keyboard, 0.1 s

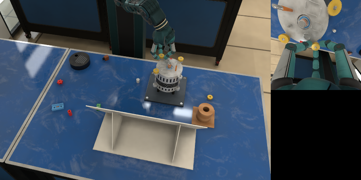R 112 805 857, -1 100 0, -90 -1 43, 25, tips 0 -21 152, 18 10 152, -18 10 152. Base. Camera 981, -1 78 63, 100 1 0

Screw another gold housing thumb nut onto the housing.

> d1 s1 q12 x1 thumb 0 -2 0 middle 2 0 0
